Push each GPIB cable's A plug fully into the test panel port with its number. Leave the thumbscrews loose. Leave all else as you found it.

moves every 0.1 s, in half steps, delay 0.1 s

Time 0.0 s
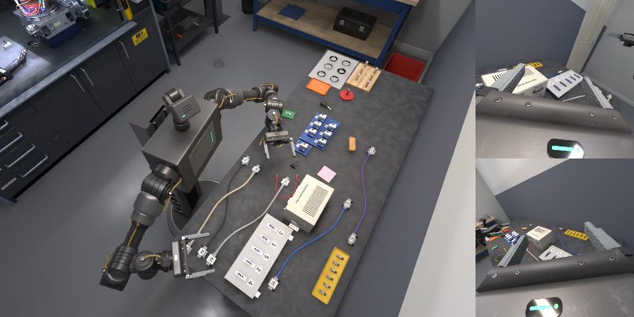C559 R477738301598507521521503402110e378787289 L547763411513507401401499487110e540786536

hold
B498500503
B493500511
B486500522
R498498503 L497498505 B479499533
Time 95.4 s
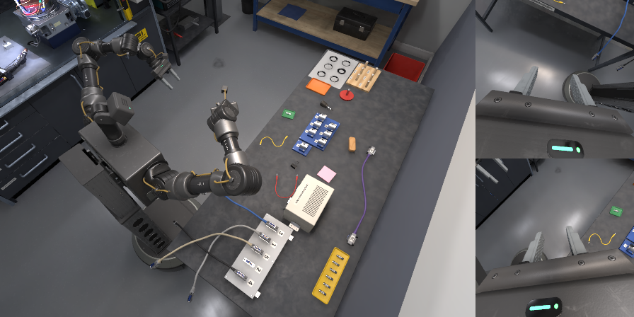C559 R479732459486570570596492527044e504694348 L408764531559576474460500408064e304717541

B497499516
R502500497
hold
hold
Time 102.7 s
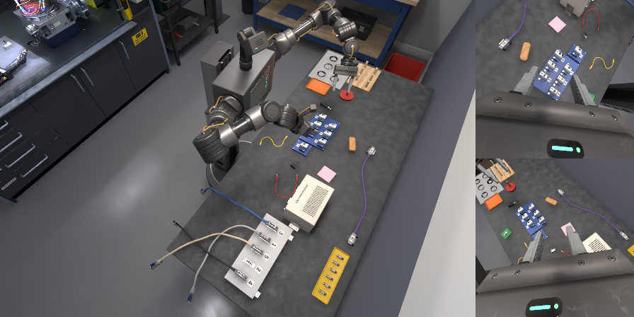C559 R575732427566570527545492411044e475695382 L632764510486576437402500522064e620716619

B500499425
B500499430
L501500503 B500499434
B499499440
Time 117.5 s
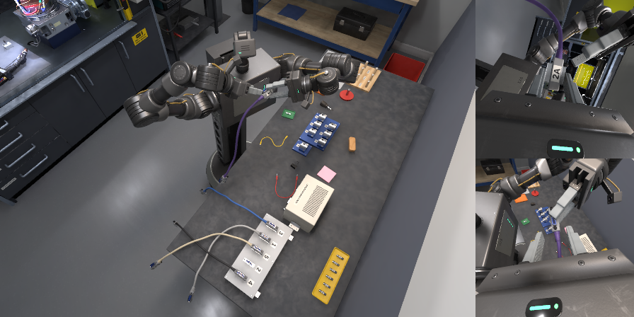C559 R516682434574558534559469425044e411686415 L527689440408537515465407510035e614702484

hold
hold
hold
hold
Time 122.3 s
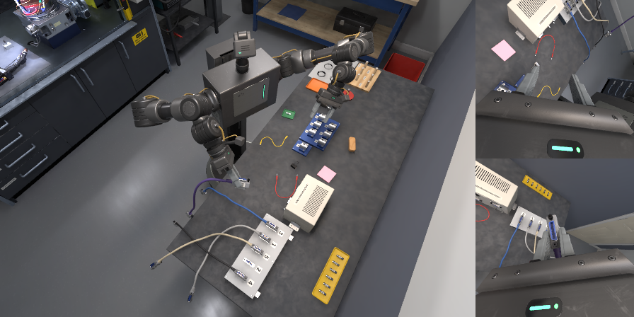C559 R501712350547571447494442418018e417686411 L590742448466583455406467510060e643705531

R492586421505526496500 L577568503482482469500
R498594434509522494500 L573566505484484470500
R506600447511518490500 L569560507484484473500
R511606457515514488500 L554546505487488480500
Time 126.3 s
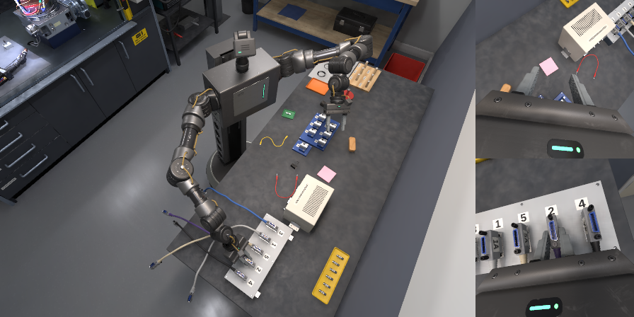C559 R510820309552578464444500417018e438746382 L614764450503577436400500495060e649716541

hold
hold
hold
R500520500
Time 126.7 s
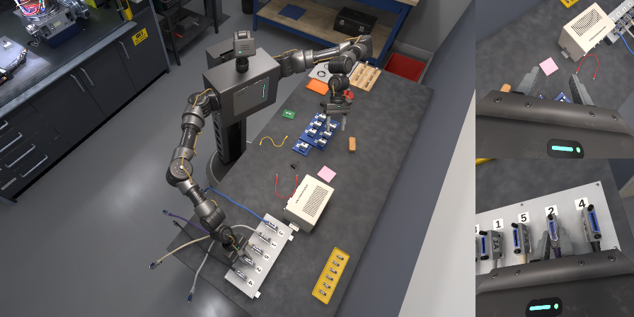C559 R510820309553577464444500417018e437746382 L614763450503577436400500495060e649716541

R500514500
R500508500500500500500e498494499
R500502500
R500498500
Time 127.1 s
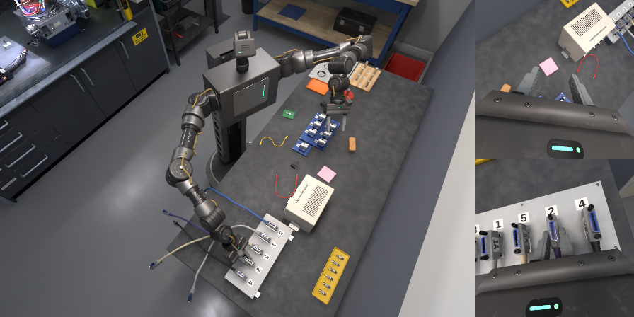C559 R510820309553577464444500417018e437746382 L614764449503577436400500495060e649716541

R502496501
hold
hold
R502496501499500497526
hold
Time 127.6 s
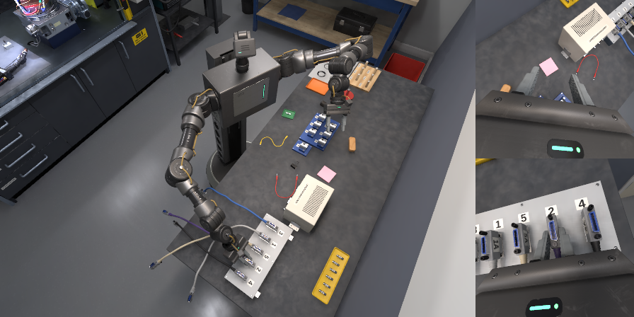C559 R510820309553577464444500417018e437745382 L614764449503577436400500495060e649716541

hold
hold
hold
hold
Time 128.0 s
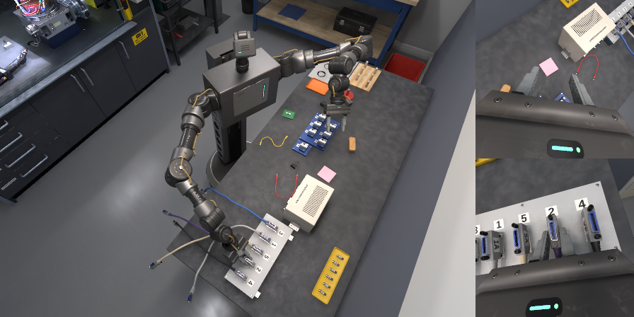C559 R510819309553576464444500417028e436745382 L614764449503577436400500495060e649716541

R497502501
hold
hold
hold
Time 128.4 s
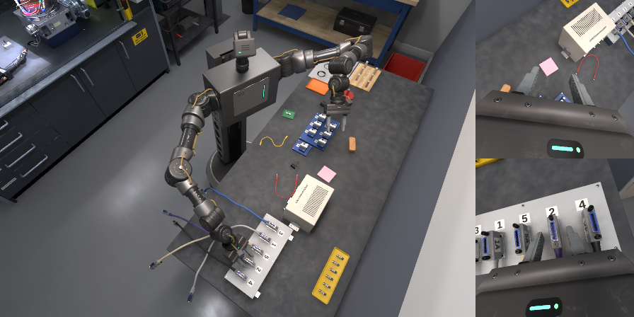C559 R510820309554576464444500417044e436745382 L614764449503577436400500495060e649716541

hold
R495482504
R490460505
R483434508500498500500
R477420509502494501500
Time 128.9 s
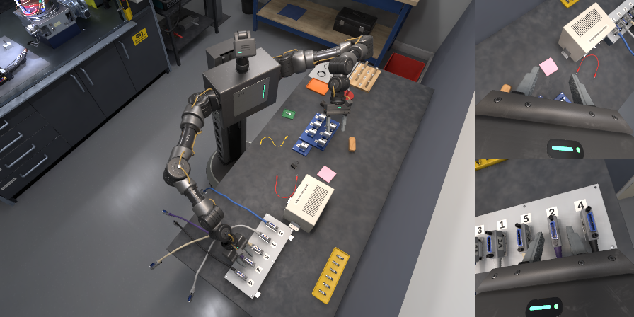C559 R509816310553576464443500418044e434743382 L614764449503577436400500495060e649716541

R470414502500486500500
R467414493500476500500
R464420486502472501500
R467426485502472501500
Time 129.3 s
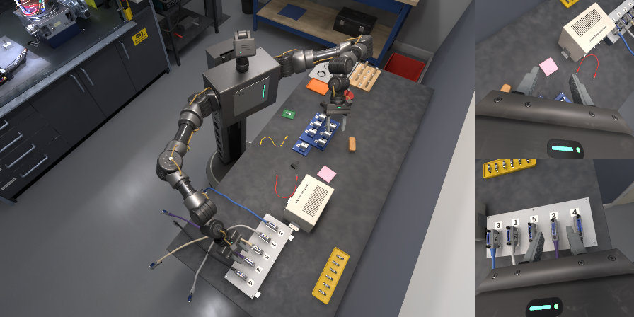C559 R503799310557576469451500413044e429734384 L614764449503577436400500495060e649716541

R474442488500478500500
R481458492500486500500
R488478497500492500500
hold
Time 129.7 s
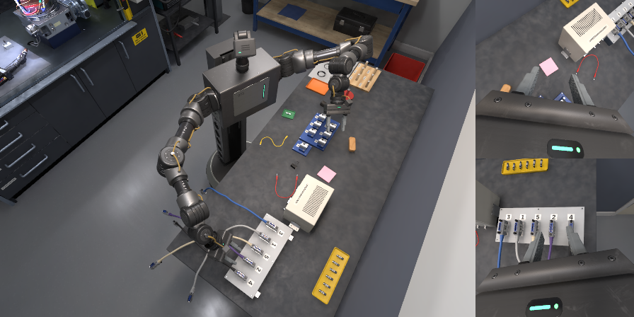C559 R497787308561577478466501406044e432728385 L614764449503577436400500495060e649716541

hold
hold
hold
hold
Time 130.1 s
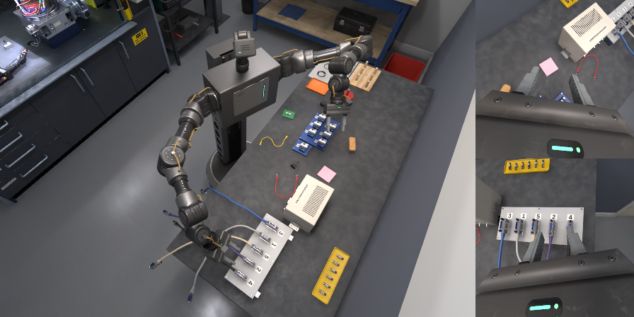C559 R496785308561576479467501405044e433727385 L614764449503577436400500495060e649716541

hold
hold
hold
hold
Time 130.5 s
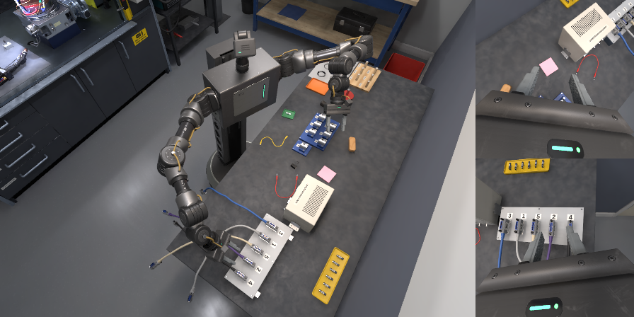C559 R497785308561576479467500405044e433727385 L614764449503577436400500495060e649716541

hold
hold
hold
hold
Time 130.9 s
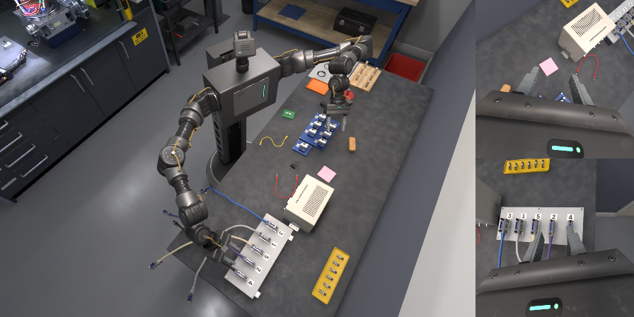C559 R497785308561576479467500405044e433727385 L614764449503577436400500495060e649716541

done
